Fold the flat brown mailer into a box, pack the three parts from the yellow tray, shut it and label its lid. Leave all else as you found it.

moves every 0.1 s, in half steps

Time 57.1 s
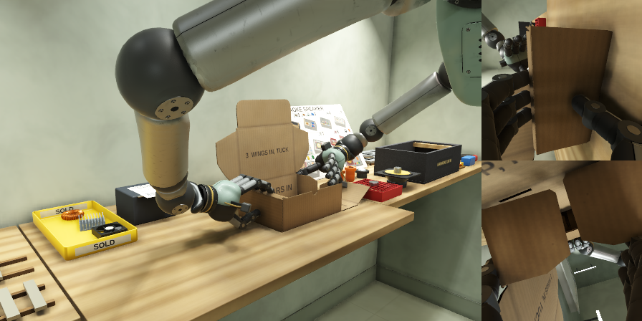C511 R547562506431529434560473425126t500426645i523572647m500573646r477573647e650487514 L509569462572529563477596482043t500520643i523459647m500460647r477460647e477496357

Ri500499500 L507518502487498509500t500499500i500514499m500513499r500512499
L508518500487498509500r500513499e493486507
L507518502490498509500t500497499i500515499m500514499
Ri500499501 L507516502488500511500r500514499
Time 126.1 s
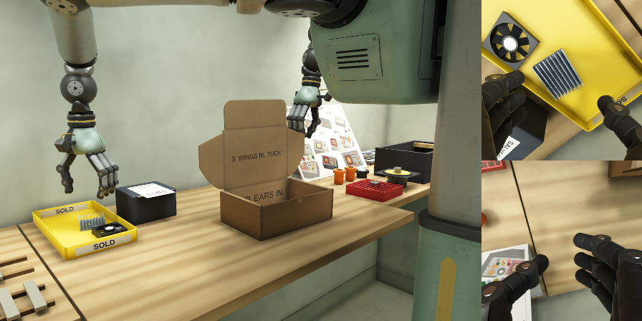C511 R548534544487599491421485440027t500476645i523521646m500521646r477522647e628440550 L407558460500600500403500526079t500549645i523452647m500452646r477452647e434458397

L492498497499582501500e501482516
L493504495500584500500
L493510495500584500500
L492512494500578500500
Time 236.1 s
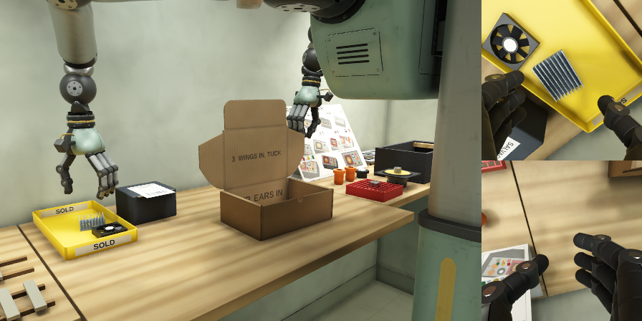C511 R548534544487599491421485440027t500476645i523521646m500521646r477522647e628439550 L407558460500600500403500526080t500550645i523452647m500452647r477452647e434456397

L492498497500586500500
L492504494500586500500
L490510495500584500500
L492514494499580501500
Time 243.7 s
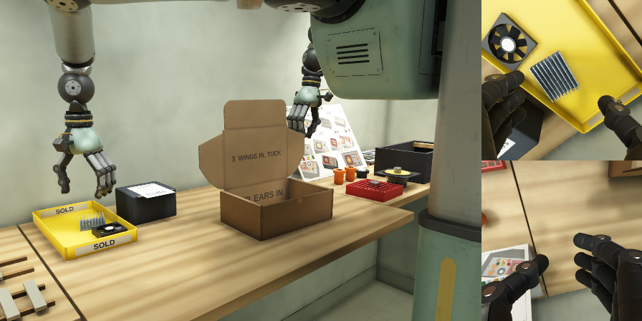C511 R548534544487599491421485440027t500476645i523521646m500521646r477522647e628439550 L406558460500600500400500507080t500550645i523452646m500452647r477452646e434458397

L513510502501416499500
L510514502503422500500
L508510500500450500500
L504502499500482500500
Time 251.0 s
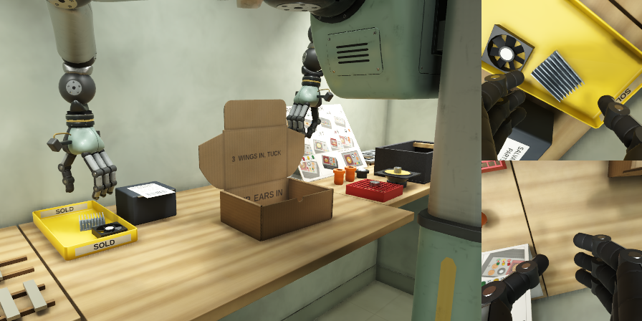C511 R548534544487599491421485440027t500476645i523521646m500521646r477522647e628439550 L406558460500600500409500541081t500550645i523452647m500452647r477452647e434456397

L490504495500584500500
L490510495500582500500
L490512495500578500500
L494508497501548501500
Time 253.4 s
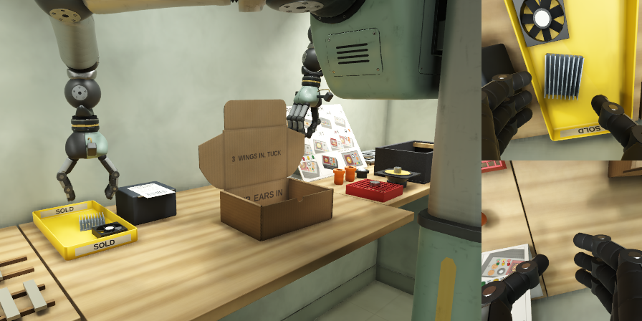C511 R548534544487599491421485440027t500476645i523521646m500521646r477522647e628439550 L409561461500600500410500457065t500542645i523460647m500460647r477459647e434462397

hold
hold
L500492497500534500500t500503500i500496500m500496500r500496500
L496486496500570500500t500507500i500493500m500493500r500493500
L493486495500584500500t500507500i500493500m500493500r500493500
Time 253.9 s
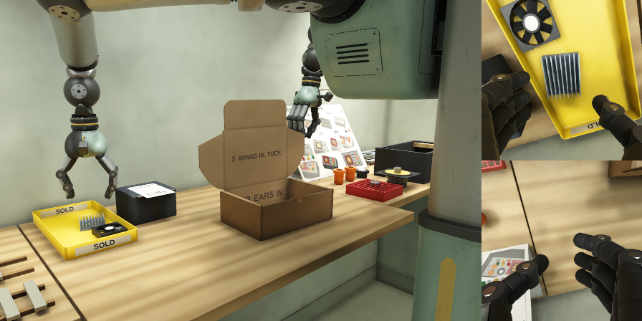C511 R548534544487599491421485440027t500476645i523521646m500521646r477522647e628439550 L409560461500600500404500473068t500543645i523458647m500458647r477458647e434460397

L493490495500584500500i500495500m500495500r500495500
L494492497500582500500t500503500e502480511
L493494495499584501500
L492498497500584503500
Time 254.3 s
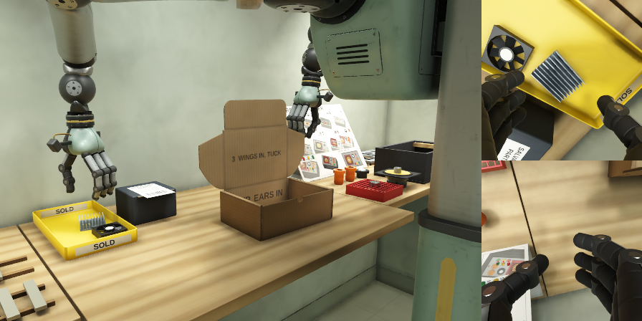C511 R548534544487599491421485440027t500476645i523521646m500521646r477522647e628439550 L406558460500600500409500542080t500549645i523452647m500452647r477452647e434456398

L492504497501584501500
L492510494500582500500
L490512495500578500500
L494508497500550500500
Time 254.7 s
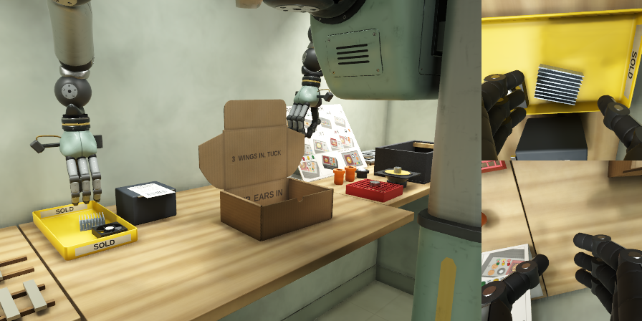C511 R548534544487599491421485440027t500476645i523521646m500521646r477522647e628439550 L404561459500600500450500587080t500550645i523452647m500452647r477452647e434455399

hold
hold
L503498497500500500500
hold
hold
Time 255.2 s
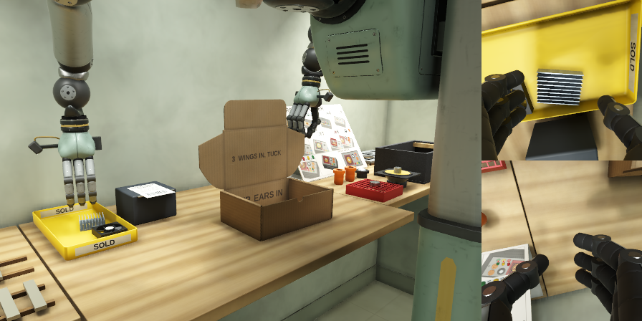C511 R548534544487599491421485440027t500476645i523521646m500521646r477522647e628439550 L404561459501600500457500590080t500550645i523452647m500452647r477452647e434455399

L506492500500464500500t500497500i500502500m500501500r500502500
L508486500500430500500i500501500r500501500
L510486502500416500500t500490500i500505500m500504500r500505500
Re496498501 L510490502500416500500t500499500i500502500m500502500r500502500e500504503
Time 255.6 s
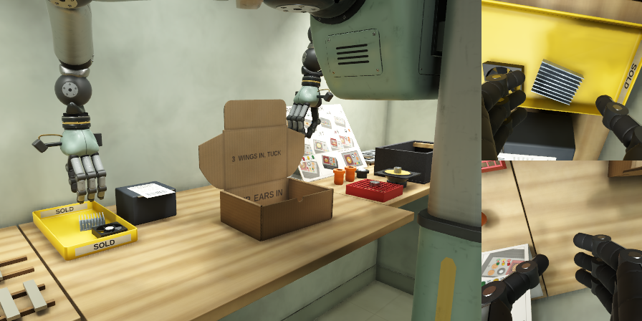C511 R548534544487599491421485440027t500476645i523521646m500521646r477522647e628439550 L405559460500600500424500565076t500546645i523453647m500453647r477453647e434457398

L511494501500416500500t500495500i500504500m500503500r500504500
L510494502500414500500t500503500i500500501m500501500r500501500
L511500501500414500500i500499500r500499500
L513504502500416500500i500499500r500499500
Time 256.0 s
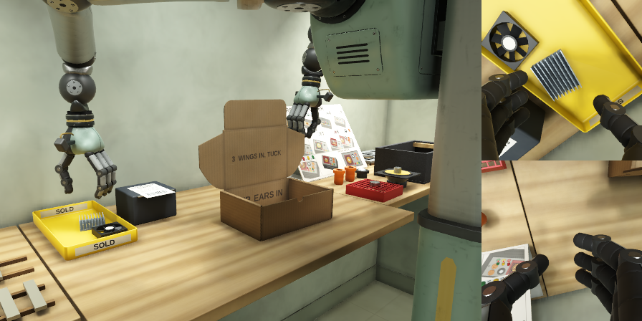C511 R548534544487599491421485440027t500476645i523521646m500521646r477522647e628439550 L407558460500600500400500508073t500545645i523455647m500455647r477456647e434458397

L513510502500416500500
L513512502501420499500
L508508500503452500500
L504502499500484500500
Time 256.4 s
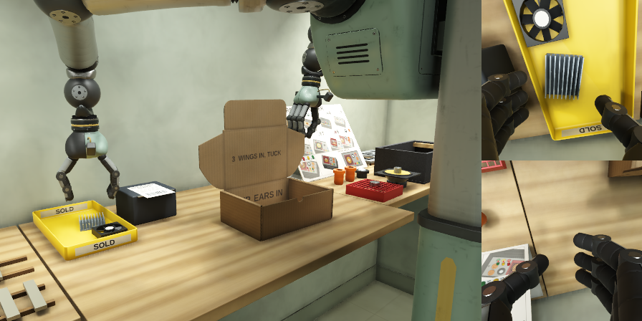C511 R548534544487599491421485440027t500476645i523521646m500521646r477522647e628439550 L409561461500600500410500457074t500546645i523455647m500455647r477455647e434462396

hold
L503498500500500500500
L501498499
L501498499500506500500t500502500i500498500m500498500r500498500
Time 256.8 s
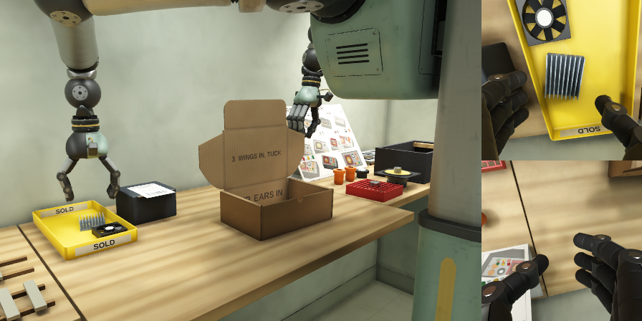C511 R548534544487599491421485440027t500476645i523521646m500521646r477522647e628439550 L409561461500600500410500456074t500547645i523455647m500455647r477455647e434462397

L497492497500536500500t500504500i500497500m500496500r500496500e501488507
L494486497500566500500i500497500e500482508
L494486497500582500500m500498500e502482509
L496488496499586501500r500499500e502484509
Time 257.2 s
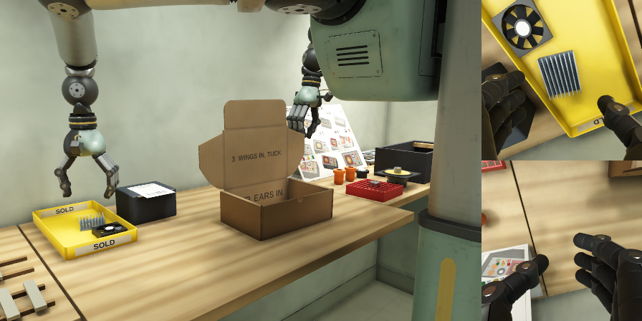C511 R548534544487599491421485440027t500476645i523521646m500521646r477522647e628439550 L408559461500600500400500495080t500550645i523452647m500452647r477452647e434459397

L493492495500584503500e497484508
L493496495500584500500
L493498495500584500500
L492504494500586500500
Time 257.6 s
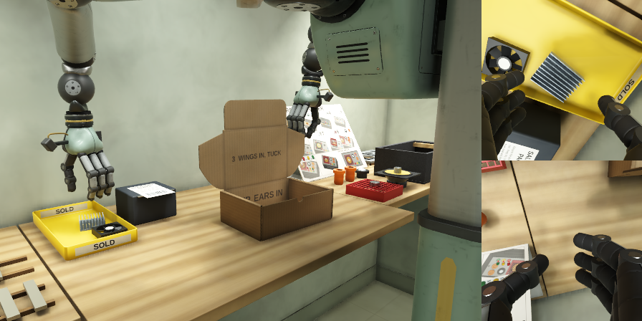C511 R548534544487599491421485440027t500476645i523521646m500521646r477522647e628439550 L406559460500600500417500555081t500550645i523452647m500452647r477452647e434456398

L490508495500586500500
L490512495499580501500
L494510497500548503500
L500502497501518501500
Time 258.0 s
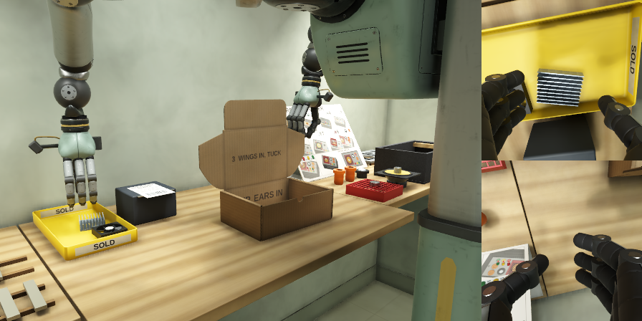C511 R548534544487599491421485440027t500476645i523521646m500521646r477522647e628439550 L404561459500600500456500590081t500550645i523452647m500452647r477452647e434456399

hold
hold
L506492500500464500500t500498500i500501500m500501500r500502500
L507486502500430500500t500497500r500501500e500504503
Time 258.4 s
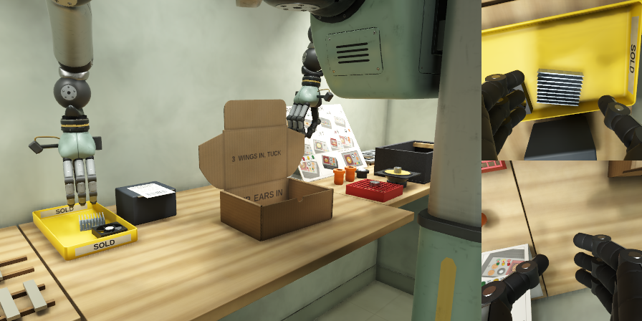C511 R548534544487599491421485440027t500476645i523521646m500521646r477522647e628439550 L404560459500600500449500586081t500550645i523452647m500452647r477452647e434456399

L510486502500416500500t500488499i500505500m500505500r500506500e500502503
L510488502501414499500t500498500i500502500m500502500r500503500
L511492501501416499500t500494500i500504500m500504500r500504500
L511496501500416500500t500503500i500500499m500501500r500499500
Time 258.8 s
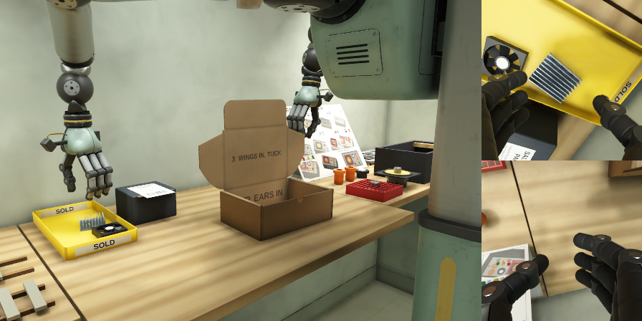C511 R548534544487599491421485440027t500476645i523521646m500521646r477522647e628439550 L406558460500600500408500539072t500544645i523455647m500455647r477456647e434457397

L511500503500416500500i500500499r500499500
L513504502501416499500i500499500m500499500r500499500
L513510502501416499500
L514514501500422500500
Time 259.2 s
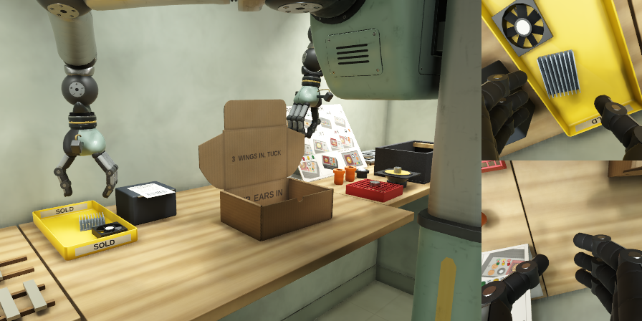C511 R548534544487599491421484440027t500476645i523521646m500521646r477522647e628439550 L408559461500600501401500485073t500546645i523455646m500455647r477455647e434461396

L508510500500452500500
L506502500500482500500
hold
hold
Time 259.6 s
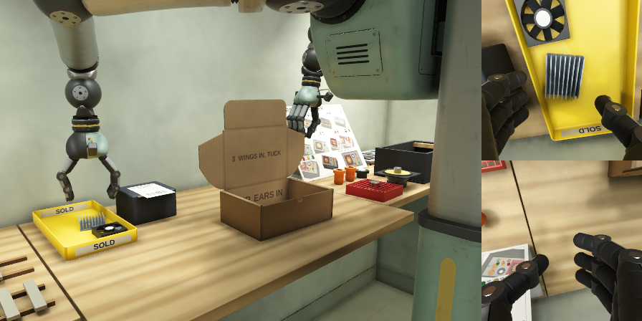C511 R548534544487599491421485440027t500476645i523521646m500521646r477522647e628439550 L409561461500600500410500457074t500546645i523455647m500455647r477455647e434462397

L497492497500534500500t500502500i500499500m500498500r500498500e501486507
L494486497500570500500t500504500i500497500m500496500r500496500
L494486497500582500500m500497500
L495490494500582500500
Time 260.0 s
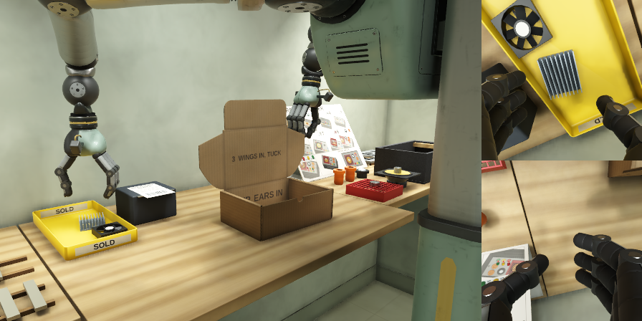C511 R548534544487599491421485440027t500476645i523521646m500521646r477522647e628439550 L408559461500600500400500496079t500549645i523453647m500452647r477452647e434459397

L495492494500582500500r500499500
L493494495499584501500i500499500
L492498497499582501500
L490504495500582500500e499486514
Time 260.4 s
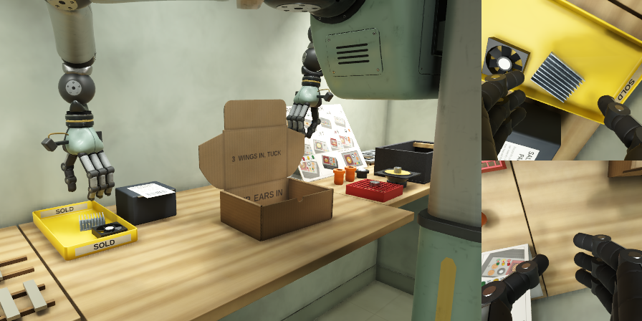C511 R548534544487599491421485440027t500476645i523521646m500521646r477522647e628439550 L406558460500600500416500555080t500550645i523452647m500452647r477452647e434457398

L492510494500584500500
L492512494501578501500
L496508496501548501500
hold
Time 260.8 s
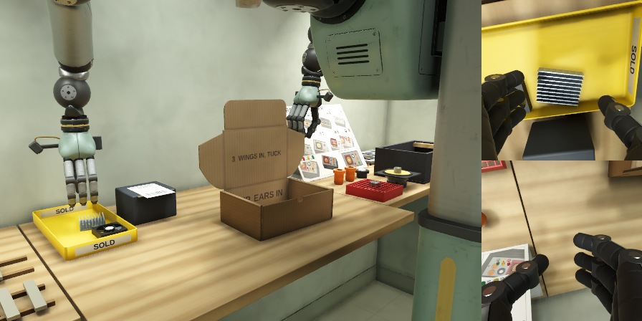C511 R548534544487599491421485440027t500476645i523521646m500521646r477522647e628439550 L404561459500600500454500589080t500550645i523452647m500452647r477452647e434455399

L501498499500502500500
L501498499
hold
L501498499500494500500t500498500i500502500m500501500r500502500
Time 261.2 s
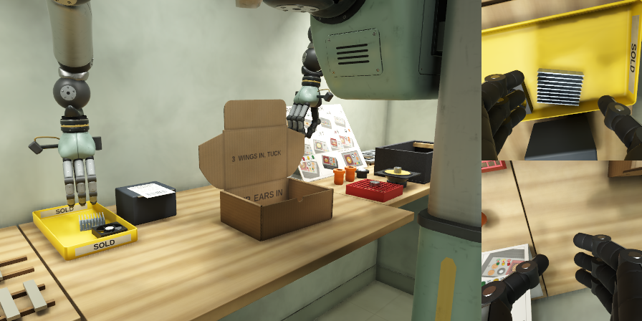C511 R548534544487599491421485440027t500476645i523521646m500521646r477522647e628439550 L404561459500600500455500589080t500550645i523452647m500452647r477452647e434455399

L506492500500466500500t500497500i500501500r500501500
L508488500500434500500t500489500i500506500m500505500r500505500
L510486502500420500500t500498500i500502500m500502500r500502500
L510488502500418500500t500493500i500504500m500504500r500504500
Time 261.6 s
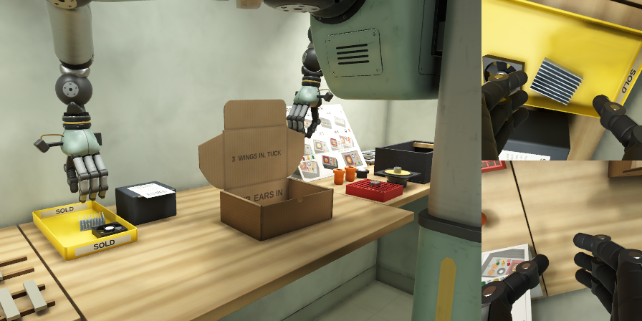C511 R548534544487599491421485440027t500476645i523521646m500521646r477522647e628439550 L405559460500600500419500559072t500544645i523455647m500455647r477455647e434457398

L510492502500418500500t500503500i500499500m500500499r500501500
L510496502500418500500m500500499e500508506
L511500503501418499500i500499500m500499500r500499500e500508506
L513504505501416499500
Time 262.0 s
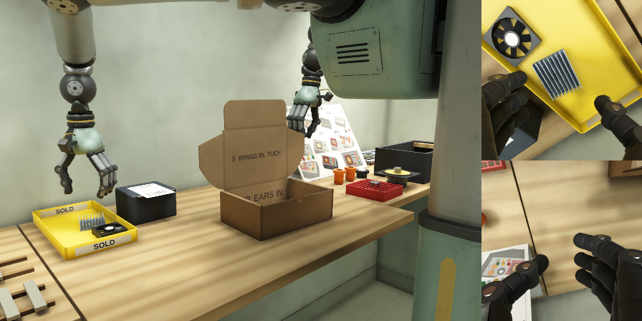C511 R548534544487599491421485440027t500476645i523521646m500521646r477522647e628439550 L407559461500600500400500501073t500546645i523455647m500455646r477456647e434458397

L513510502500416500500
L513514502500422500500
L507508502500450500500
hold
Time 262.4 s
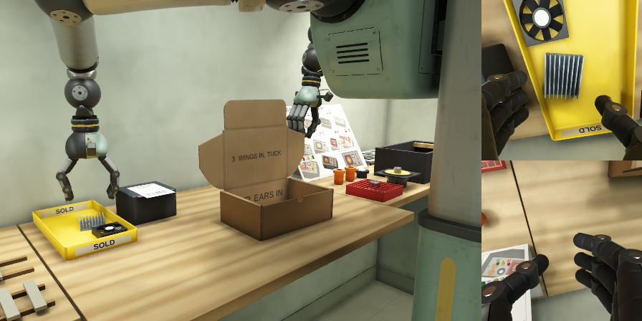C511 R548534544487599491421485440027t500476645i523521646m500521646r477522647e628439550 L409561461500600500410500457074t500546645i523455647m500455647r477455647e434462397

hold
hold
L500492497500534500500t500504500i500497500m500497500r500496500
L496488496500568500500
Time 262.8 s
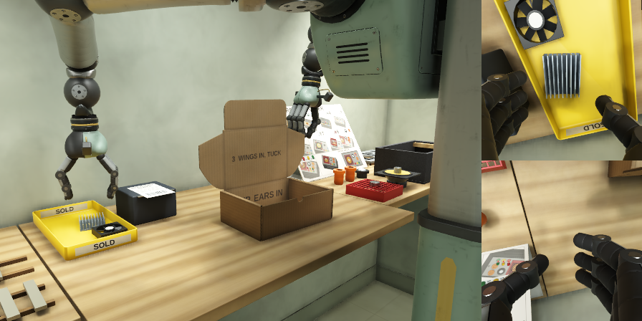C511 R548534544487599491421485440027t500476645i523521646m500521646r477522647e628439550 L408560461500600500404500473076t500548645i523454647m500454647r477453647e434462397

L495486494500582500500t500503500i500497500m500497500r500497500
L495488494500582500500e500478508
L493492495500584500500
L493494495500582503500
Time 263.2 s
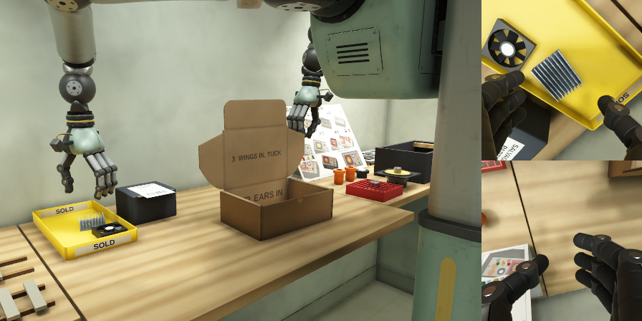C511 R548534544487599491421485440027t500476645i523521646m500521646r477522647e628439550 L407558460500600500404500527080t500550645i523452647m500452647r477452647e434457397

L493500495500582503500
L492504494500582500500
L489508494500582500500
L492512494500576500500
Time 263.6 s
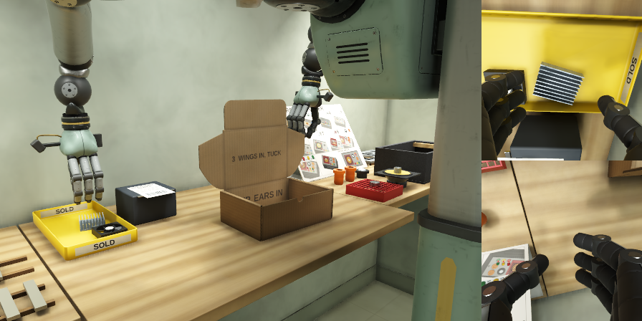C511 R548534544487599491421485440027t500476645i523521646m500521646r477522647e628439550 L404560459500600500443500582080t500550645i523452647m500452647r477452647e434456398

L496510496500548500500
hold
hold
hold
hold
